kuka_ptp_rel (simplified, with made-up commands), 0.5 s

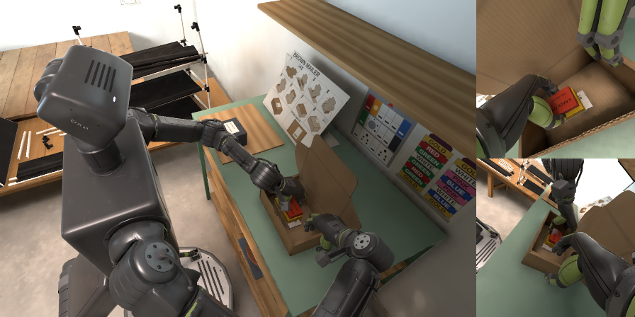R joints 48 49 -39 90 101 -82 -53, 466 -209 886, -5 14 -99, 12 98 13, 48, tips 15 16 124, 23 78 125, 6 78 125, -10 40 66, -21 39 59. L joints 60 9 -76 96 24 -91 74, 489 -53 829, 2 0 -100, -100 4 -2, 44, tips 15 -18 124, 24 -76 126, 6 -76 125, -10 -43 56, -22 -42 51. Torso joints 376. Base. Camera 131 -437 1611, 26 62 -74, 92 -40 -1

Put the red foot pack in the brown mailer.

R: PTP_REL {A1 -7.37, A2 2.19, A3 9.61, A4 -7.31, A5 16.19, A6 1.35, A7 -3.02}
R: GRIP(48.4)
L: PTP_REL {A1 -0.01, A2 0.07, A3 0.02, A4 0.06, A5 0.01, A6 0.02, A7 0.00}
L: GRIP(29.1)
